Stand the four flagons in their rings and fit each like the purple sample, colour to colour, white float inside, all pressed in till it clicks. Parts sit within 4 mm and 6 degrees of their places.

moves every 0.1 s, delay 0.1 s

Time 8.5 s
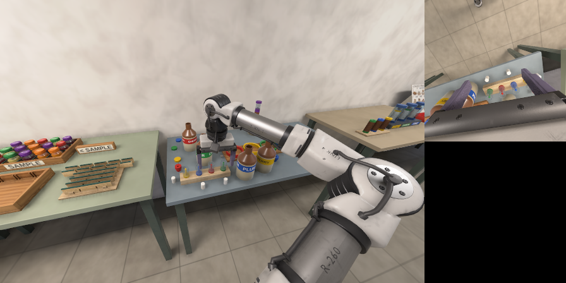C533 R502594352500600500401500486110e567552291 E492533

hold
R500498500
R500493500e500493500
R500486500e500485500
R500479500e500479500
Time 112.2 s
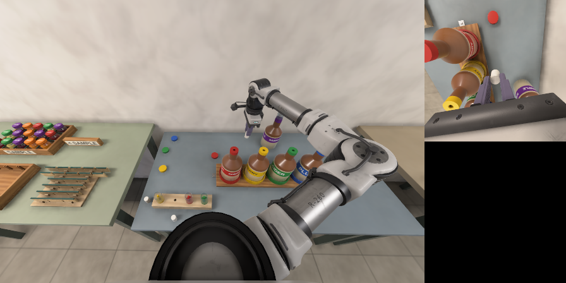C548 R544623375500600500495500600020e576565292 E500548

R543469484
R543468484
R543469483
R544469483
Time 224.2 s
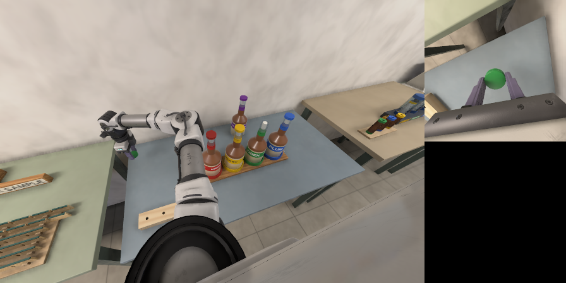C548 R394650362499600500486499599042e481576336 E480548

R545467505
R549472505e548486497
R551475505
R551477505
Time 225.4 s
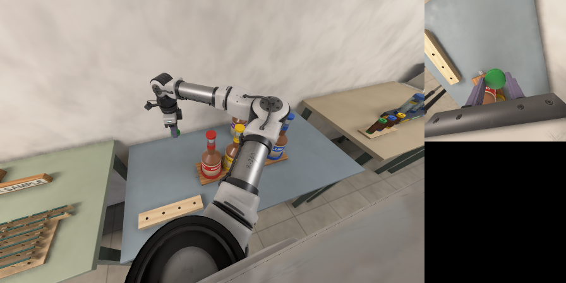C548 R458616368499600500486500599042e537558323 E480548

R551478504
R552479503
R552480503
R553481503
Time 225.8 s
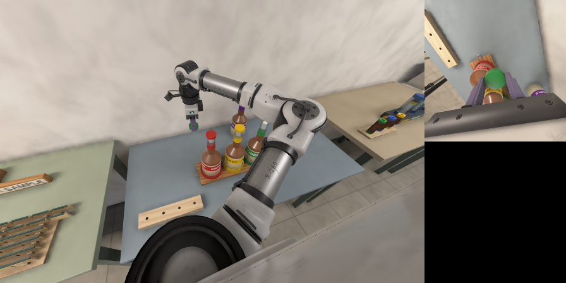C548 R480607370499600500486500599042e550554312 E480548

R553482503
R554484503
R555486503
R556488503
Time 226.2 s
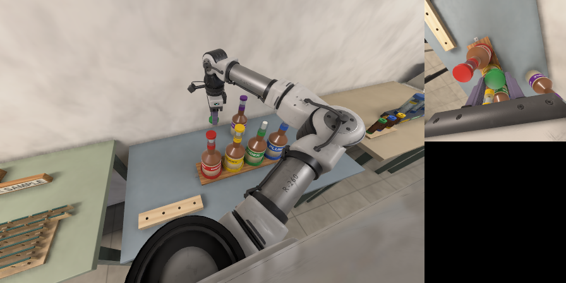C548 R502599371499600500486500599042e560552301 E480548

R556492503
R556495502
R556498502
R556501502
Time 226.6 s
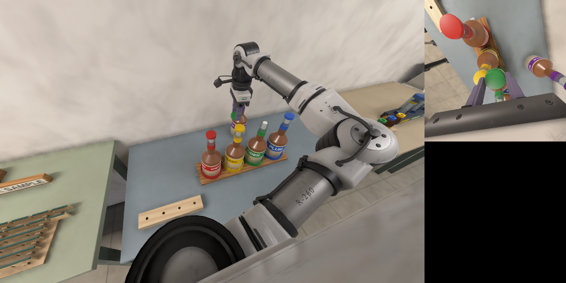C548 R526595373499600500486500599042e566553292 E480548

R555506503
R553510503
R543512502
R530511501
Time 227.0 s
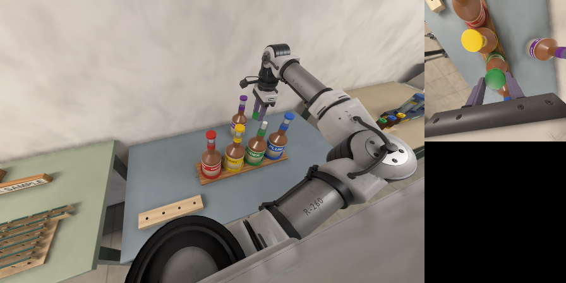C548 R550597374499600500486500599042e570556287 E480548

R515507500
hold
hold
hold
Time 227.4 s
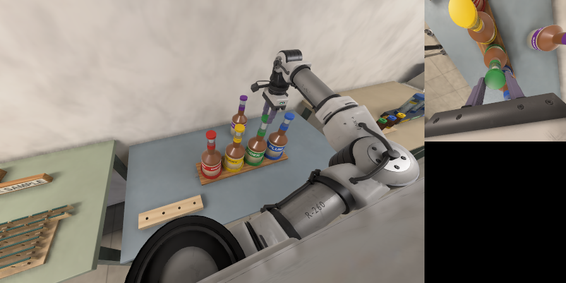C548 R558600374500600500486500599042e571558285 E480548

R500504500
R501508500
R501511499
R500511499
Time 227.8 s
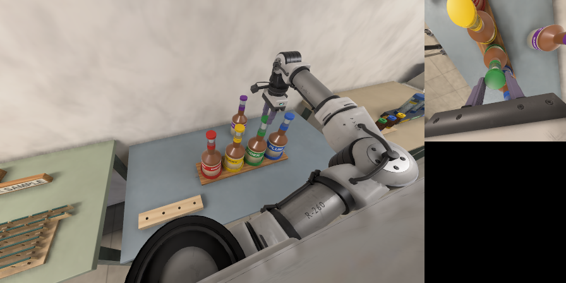C548 R558602374500600500486500599042e572558285 E480548

R499511500
R500513500
R500516500
R500521500
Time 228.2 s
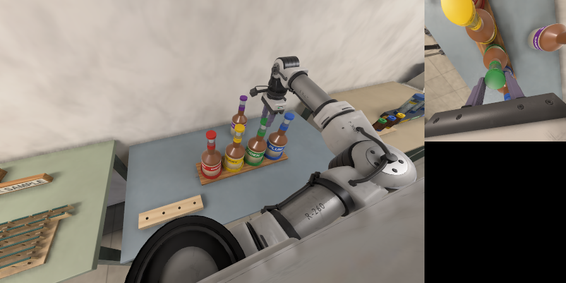C548 R558605374500600501486499599042e572560285 E480548

R500521500
hold
hold
hold
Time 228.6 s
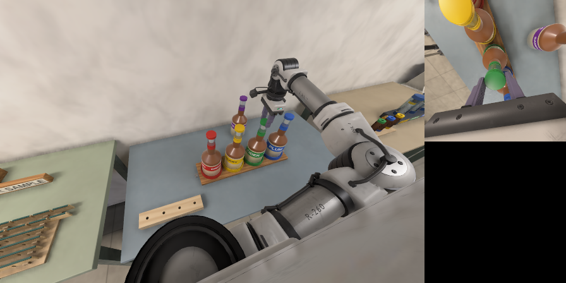C548 R558606375500600502486498599043e573561286 E480548

R500509500
R500501500499500501514
R500500500
R500499500
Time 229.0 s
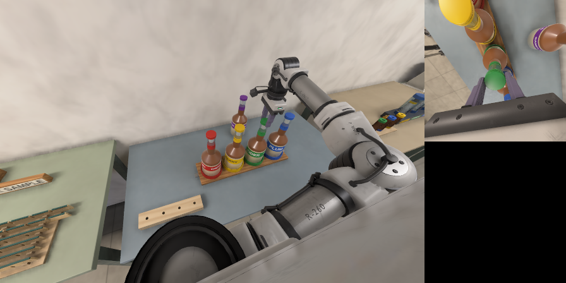C548 R558605374500600501486499599043e572560285 E480548

hold
R500497500
R500488499
R499477497500500500513
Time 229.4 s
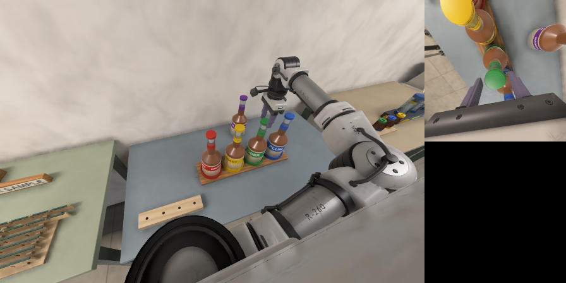C548 R558604374499600501486499599056e572560285 E480548

R493471487
R487472475500500500517
R481480464
R478489457499500500506
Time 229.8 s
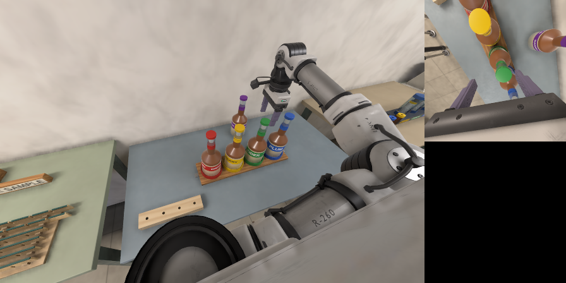C548 R554593367500600501486499599086e573554281 E480548

R476494454499500500500
R477496456
R481497464
R486498473
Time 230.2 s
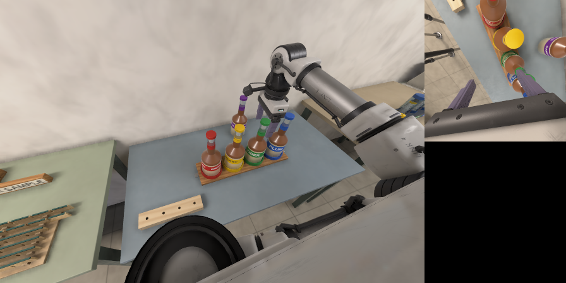C548 R545591348500600501486499599090e577552266 E480548

R493500486
hold
R500500500
R500500500
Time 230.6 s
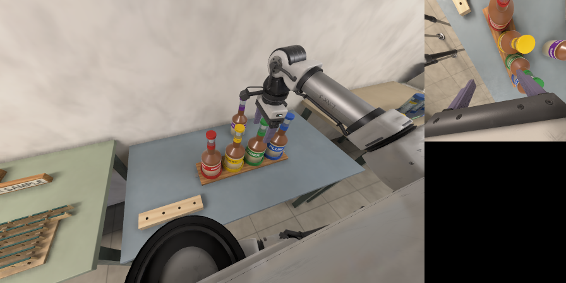C548 R542590343500600500486500599090e578551261 E480548

hold
hold
hold
hold
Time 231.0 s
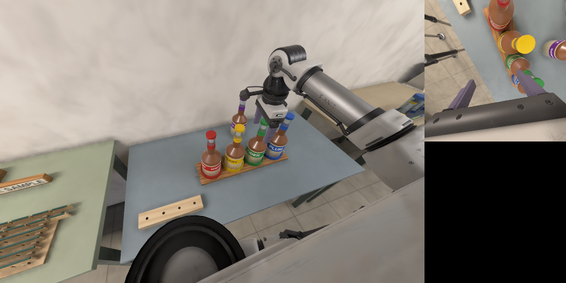C548 R542590343500600500486500599090e578551261 E480548

hold
hold
hold
hold
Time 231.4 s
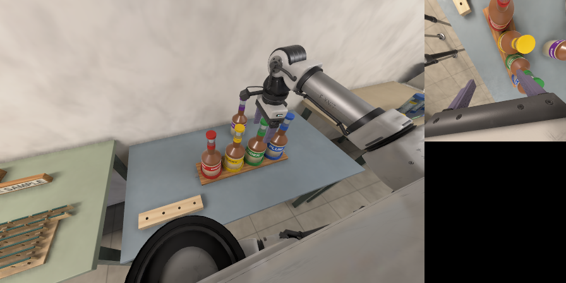C548 R542590343500600500486500599090e578551261 E480548

done
